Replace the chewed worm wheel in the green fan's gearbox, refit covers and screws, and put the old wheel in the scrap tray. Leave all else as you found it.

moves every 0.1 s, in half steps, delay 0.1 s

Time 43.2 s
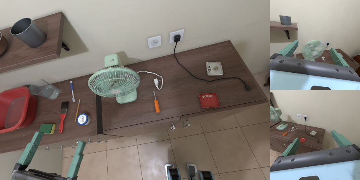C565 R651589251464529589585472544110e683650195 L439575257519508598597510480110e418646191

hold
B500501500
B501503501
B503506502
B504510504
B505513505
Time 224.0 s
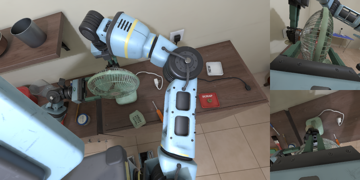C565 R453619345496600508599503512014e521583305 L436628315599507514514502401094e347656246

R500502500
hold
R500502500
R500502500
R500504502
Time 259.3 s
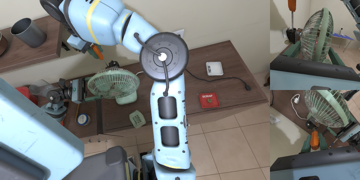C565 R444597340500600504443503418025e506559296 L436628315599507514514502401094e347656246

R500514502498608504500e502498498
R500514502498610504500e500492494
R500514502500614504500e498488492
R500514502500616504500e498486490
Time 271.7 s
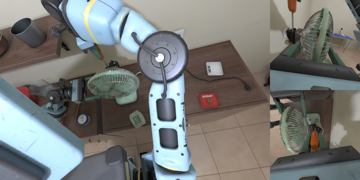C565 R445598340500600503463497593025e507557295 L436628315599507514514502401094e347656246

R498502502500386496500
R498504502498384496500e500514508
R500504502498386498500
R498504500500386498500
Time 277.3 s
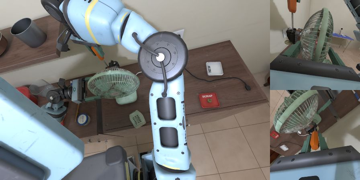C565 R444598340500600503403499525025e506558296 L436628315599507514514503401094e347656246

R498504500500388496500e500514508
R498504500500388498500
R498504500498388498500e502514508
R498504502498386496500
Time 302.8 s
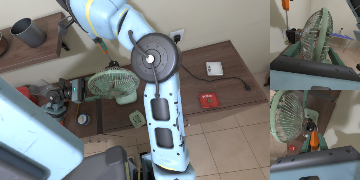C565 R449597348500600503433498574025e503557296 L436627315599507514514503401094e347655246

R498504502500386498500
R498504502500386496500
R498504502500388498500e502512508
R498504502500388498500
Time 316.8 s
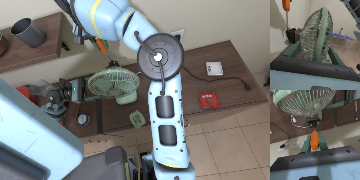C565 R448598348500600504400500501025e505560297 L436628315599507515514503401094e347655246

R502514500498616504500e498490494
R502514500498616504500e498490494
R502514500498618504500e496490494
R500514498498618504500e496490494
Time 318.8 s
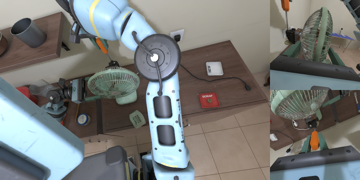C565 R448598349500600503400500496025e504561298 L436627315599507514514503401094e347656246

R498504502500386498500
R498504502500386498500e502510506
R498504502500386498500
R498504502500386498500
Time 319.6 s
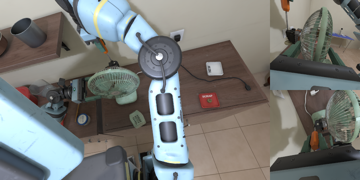C565 R448598349500600503519503402025e504565300 L436627315599507514514503401094e347655246

R500504502500386498500
R500504502500386496500
R500504502500386496500e502506502
R500504502500386498500
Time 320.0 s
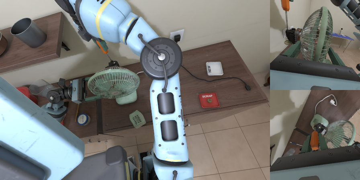C565 R448598349500600503587501451025e504568301 L436628315599507514514502401094e347656246

R500504500500398498500
R500508500500458500500
R500514498500526502500e510498500
R498514498500576502500
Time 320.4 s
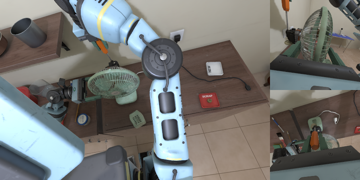C565 R449598348500600503599500512025e505569302 L436628315599507514514502401094e347656246

R498516498498604504500
R498514500498614504500e502498498
R498514500496616504500e500496496
R498514500496616504500e500496496
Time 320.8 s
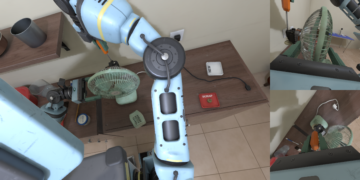C565 R448598348500600505579503438025e506566301 L436628315599507514514502401094e347656246

R498514500498616504500e500496498
R498514500498616504500e500496498
R498514502496618506500e500494496
R500514502496618506500
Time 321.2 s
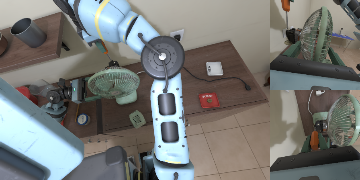C565 R448598348500600505515505401025e506565300 L436628315599507514514503401094e347656246

R500514500498616504500
R500514500498616504500e500494498
R500514500498616504500e500492496
R500514500498618504500e498492496
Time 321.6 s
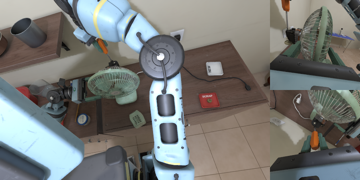C565 R448598348500600504435503424025e506563299 L436628315599507514514502401094e347656246

R500514500498618504500e498492496
R500514500498616504500e498494496
R500514500498616504500e498492496
R500514500498616504500e498492496
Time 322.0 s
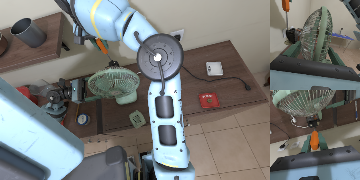C565 R448598349500600504400500501025e505560297 L436628315599507515514503401094e347656246

R500514500498616504500e498490494
R502514500498618504500e496490494
R502514500498618504500e496490494
R500514500498616504500e496490492
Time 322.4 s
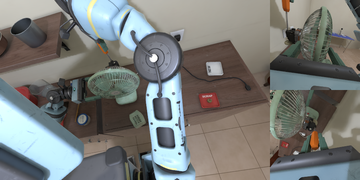C565 R448598349500600504435496576025e504557295 L436628315599507515514503401094e347656246

R500514500498608504500e496490492
R500514500498570502500
hold
hold
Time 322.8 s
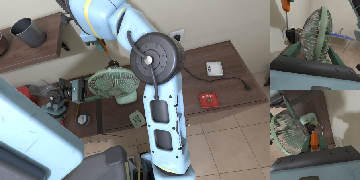C565 R448598348499600504501496600025e503555294 L436628315599507515514503401094e347656246

hold
R500508502496480498500
R500504506496454498500
R500504506498430498500
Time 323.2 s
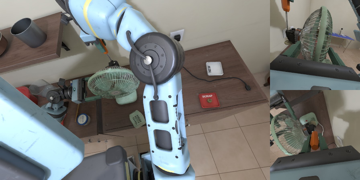C565 R448598349500600504496496600025e503555294 L436628315599507515514502401094e347656246

R500504504500412498500e504508506
R500504502500404498500
R498504502500402498500
R498504504500400496500e500514508
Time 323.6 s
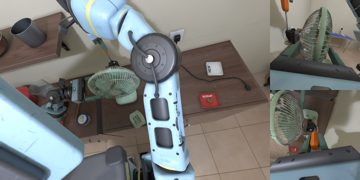C565 R448598349500600503438498579025e503558296 L436627315599507514514503401094e347655246

R498504502500400498500
R498504502500402498500e504508504
R500504502500402498500
R498504502500402498500
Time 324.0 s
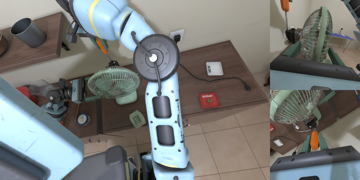C565 R448598349500600503401500515025e503560297 L436628315599507514514502401094e347656246

R498504502500402498500
R498504502500402498500e502506504
R500504502500412498500
R500508500500466500500
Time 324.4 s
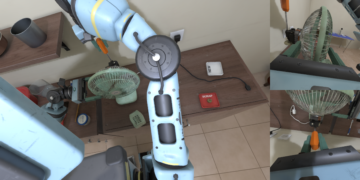C565 R448598349500600503417502444025e504562299 L436627315599507514514503401094e347656246

R500514498500528502500
R500514498500576502500
R500514500498602504500e500492496
R500514500498612504500e498488494
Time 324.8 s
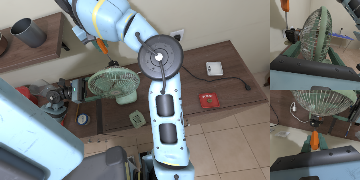C565 R448598349499600504412502452025e505562299 L436627315599507514514503401094e347656246

R500514500498616504500e500490494
R500514500498616504500e498492496
R500514500498616504500e496492496
R500514500498616504500e496490494
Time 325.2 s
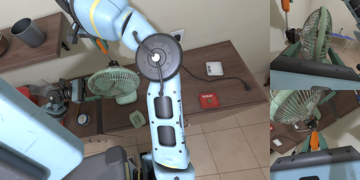C565 R448598349499600504406498533025e505559297 L436628315599507515514503401094e347656246

R500514500498616504500e498490494
R500514498498616504500e496490494
R502514498498608502500e496490494
R502514498496568502500e496496498
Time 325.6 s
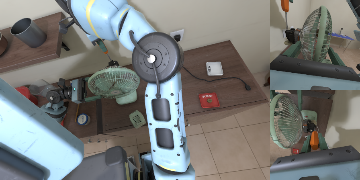C565 R448598349499600504463496593025e504556295 L436628315599507515514503401094e347656246

R502514498496526500500
hold
R500514498
R502510500
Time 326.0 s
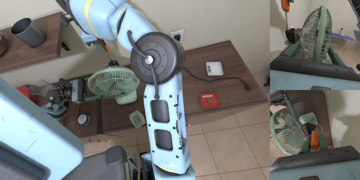C565 R448598349499600505493495600025e504555294 L436628315599507515514502401094e347656246

R504486498496500498500
R514464500500492500500
R542466505510464504500
R572486513516436506500
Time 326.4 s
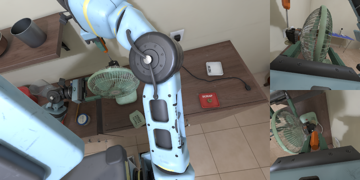C565 R449595349499600504490496599025e504554293 L436628315599507514514502401094e347656246

R586500517520422508500e614508488
R586504517520418510500e616518484
R582508513520418508500e610532485
R578510511520418508500e600540485
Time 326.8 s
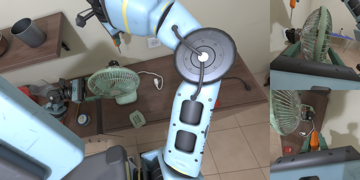C565 R467594352488598516440480578025e527556291 L436628315599507515514502401094e347656246

R574520507520418508500e594550483
R568528501522420506500e586552479
R564538497532430490500
R560542497546440475500
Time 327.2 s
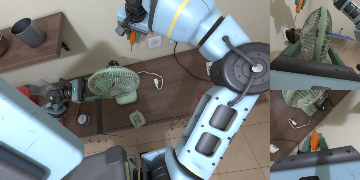C565 R483598354471594520409467525025e548566287 L436628315599507515514502401094e347656246

R552552495554448465500e570550465
R548558493557454461500e569560461
R544564489557454461500e567560453
R538568485557454461500e567564445
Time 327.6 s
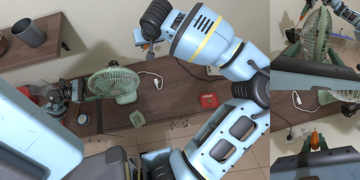C565 R495609353480587546403491476025e563577279 L436628315599507514514502401094e347656246

R532568484559454461500e563572441
R530568482560454463500e557576433
R528564482558456465500e551572427
R526560482556458465500
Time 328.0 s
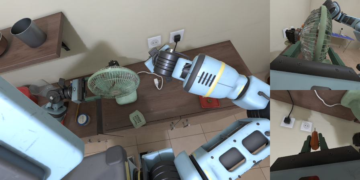C565 R503624349482564574420534450025e577592266 L436628315599507515514502401094e347656246

R522554482550462467500
R518548482544466471500
R516542482540468473500
R514538482536472478500
